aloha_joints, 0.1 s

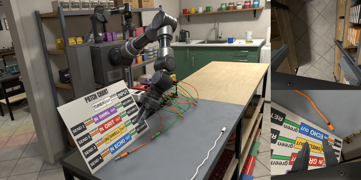R joints -17 126 -103 106 -8 30 -85, -148 -671 131, -54 21 -82, -34 -94 -1, 28. L joints 148 18 -137 79 -84 56 130, 528 285 405, 0 0 -100, 0 100 0, 110. Torso joints 710. Base. Camera -679 -1401 576, 55 77 -31, 79 -60 -9
[2.577, 0.309, -2.400, 1.372, -1.467, 0.985, 2.266, 1.00, -0.298, 2.196, -1.802, 1.843, -0.142, 0.530, -1.478, 0.25, 0.710, 0.000, 0.000, 0.000]

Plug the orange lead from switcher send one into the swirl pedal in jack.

[2.577, 0.308, -2.400, 1.371, -1.467, 0.985, 2.267, 1.00, -0.212, 2.077, -1.991, 1.810, -0.021, 0.326, -1.629, 0.25, 0.710, 0.000, 0.000, 0.001]
